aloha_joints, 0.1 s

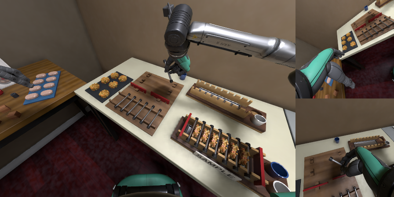R joints 103 39 -83 111 -116 105 -29, 535 -112 180, 37 33 -87, 28 -93 -24, 4, tips 15 36 124, 24 55 126, 7 56 125, -10 41 59, -21 41 53. L joints 70 124 -48 126 124 -60 -20, 347 395 221, 0 0 -100, -90 43 0, 96, tips 15 12 123, 21 -106 124, 4 -106 125, -13 -107 122, -28 -104 102. Torso joints 234. Base. Camera 144 -3 424, 67 -2 -74, -3 -100 0
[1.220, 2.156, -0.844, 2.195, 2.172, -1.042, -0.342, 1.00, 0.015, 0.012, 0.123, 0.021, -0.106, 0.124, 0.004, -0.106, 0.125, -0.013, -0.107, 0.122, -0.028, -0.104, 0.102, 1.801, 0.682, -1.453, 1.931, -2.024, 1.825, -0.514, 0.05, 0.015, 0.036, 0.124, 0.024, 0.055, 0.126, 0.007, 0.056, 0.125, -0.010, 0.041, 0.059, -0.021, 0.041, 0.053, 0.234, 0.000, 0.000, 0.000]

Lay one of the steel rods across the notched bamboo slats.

[1.220, 2.156, -0.844, 2.195, 2.173, -1.042, -0.341, 1.00, 0.015, 0.012, 0.123, 0.021, -0.106, 0.124, 0.004, -0.106, 0.125, -0.013, -0.107, 0.122, -0.028, -0.104, 0.102, 1.935, 0.590, -1.568, 1.697, -1.656, 1.837, -0.137, 0.00, 0.016, 0.042, 0.123, 0.023, 0.051, 0.125, 0.007, 0.053, 0.124, -0.010, 0.041, 0.059, -0.021, 0.041, 0.053, 0.234, 0.000, 0.000, 0.000]
